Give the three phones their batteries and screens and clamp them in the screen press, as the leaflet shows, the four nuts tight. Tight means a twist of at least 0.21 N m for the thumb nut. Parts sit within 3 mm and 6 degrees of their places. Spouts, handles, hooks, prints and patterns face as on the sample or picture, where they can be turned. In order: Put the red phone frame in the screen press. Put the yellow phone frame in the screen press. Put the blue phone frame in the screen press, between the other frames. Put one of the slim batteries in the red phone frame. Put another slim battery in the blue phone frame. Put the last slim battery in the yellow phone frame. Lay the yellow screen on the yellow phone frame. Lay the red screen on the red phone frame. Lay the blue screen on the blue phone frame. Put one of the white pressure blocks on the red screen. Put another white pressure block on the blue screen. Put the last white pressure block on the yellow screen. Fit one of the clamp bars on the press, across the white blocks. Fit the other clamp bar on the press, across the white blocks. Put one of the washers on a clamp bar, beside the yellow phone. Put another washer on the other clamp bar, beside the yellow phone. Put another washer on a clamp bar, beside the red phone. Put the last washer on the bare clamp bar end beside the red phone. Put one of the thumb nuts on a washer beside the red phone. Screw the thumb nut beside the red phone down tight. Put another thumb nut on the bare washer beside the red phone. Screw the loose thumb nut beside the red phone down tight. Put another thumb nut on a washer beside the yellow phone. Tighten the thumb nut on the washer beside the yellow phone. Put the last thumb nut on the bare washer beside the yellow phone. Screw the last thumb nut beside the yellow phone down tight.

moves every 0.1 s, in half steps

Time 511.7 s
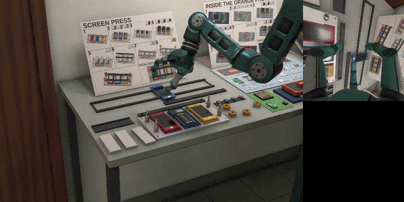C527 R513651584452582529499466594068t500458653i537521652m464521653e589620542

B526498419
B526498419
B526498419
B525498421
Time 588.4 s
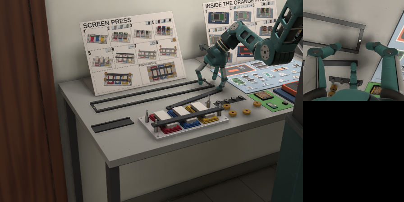C527 R564676634491599511599507511072t500456653i539522653m462522652e604616566

R524506529
R519504521
R511498512
R504490506
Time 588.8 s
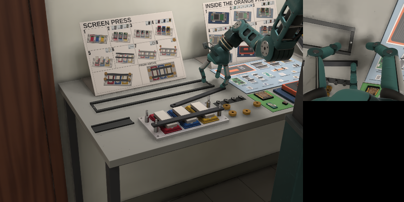C527 R568675638491599511599507511073t500456653i539522653m461523653e605614570

R502480501
R500474500
R500482500m501500500
Rm501499499
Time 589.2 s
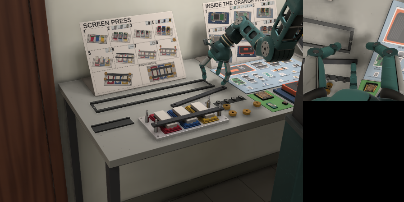C527 R568671639491599512599507512074t500456653i539522653m459524654e605614569

Rm502499499
Rm502499499
R498500499
hold
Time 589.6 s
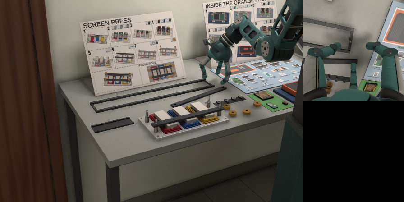C527 R568671639491599512599507512073t500456653i539522653m461522652e605614569

R499494496t500505493i495497493m505497494
R498482493498500499500t500509488i490494485m510495486
R488474477497500497500t500512485i490494485m510494485
R476476452495500496500t500511490i491495490m509495490
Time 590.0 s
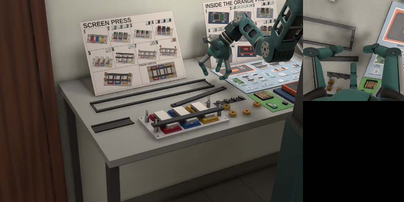C527 R567668637492599511599507512052t500465642i529517640m470517641e605615568

R466484430494500494500t500508495i497498496m503498496
R459492417492498493500i497499499m503498499
R457500412492496493500m501499499
R457508412489496494500t500495505i494496498m507496497
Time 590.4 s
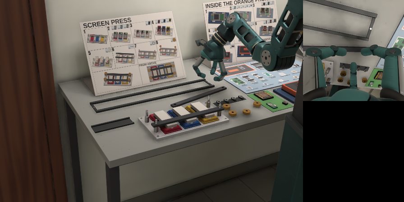C527 R559666620497600506599503513041t500472637i525514637m475515637e603619558

R462516423491496495500t500493504i498499500m502499500
R469528440493496496500t500502498
R479532460495496496500t500505496m499501501
R492528480
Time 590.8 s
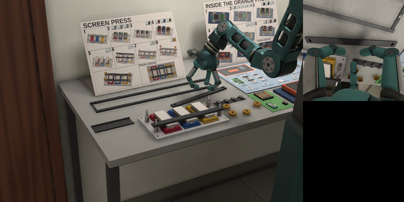C527 R553671607500600501599500515038t500471637i523513636m477513637e603620552

R497516495
hold
hold
hold
R500500500
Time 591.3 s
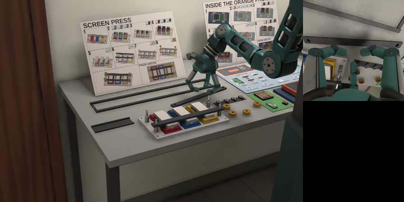C527 R552673606500600501599500516037t500473637i523513636m477513637e603621551

hold
hold
R494510511498502499500
R488518519498504499500
R483524526500506500500
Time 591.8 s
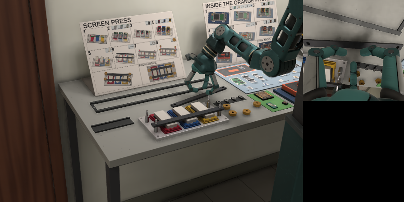C527 R551675608500600500599500514037t500473637i523513636m477513637e601620554

R484526524502508501500
R488522517
R495520509500504500500
R497520503
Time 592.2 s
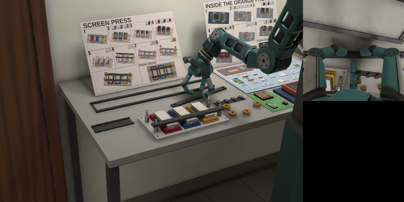C527 R549680612501600500599499510037t500473637i523513636m477513637e599619557

R499522502
R500514500
hold
hold
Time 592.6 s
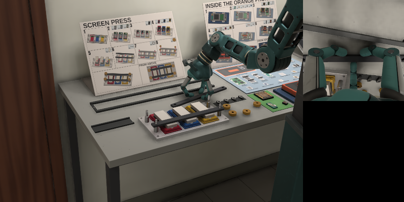C527 R548683612500600500600500510037t500473636i523513636m477513636e599618557

Rt500504500i496498500m504498500
hold
Rt500504500i496498500m504498500
R500502500t500503500i496498500m504498500
Rt500503500i499500500m499500500
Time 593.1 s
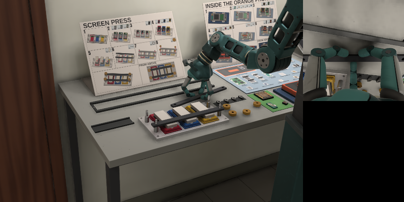C527 R549683612500600500600500510029t500477636i519511637m480512637e599619557

Rt500503500
Rt500499499i499499499m501499499
Rt500503497i492496496m508495496
Rt500508494i486492491m515492491
Rt500512493i483490488m518490488
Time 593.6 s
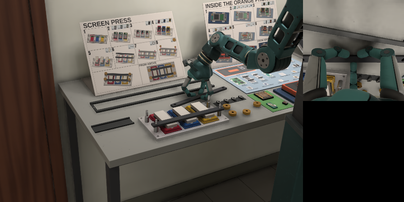C527 R549683612501600500600499510025t500480635i517510636m480511636e599619557

R500492500t500510494
R499476497t500508495i486492489
R492456487499502502500i488493490
R481444469499504502500t500504497i490494492m518489488
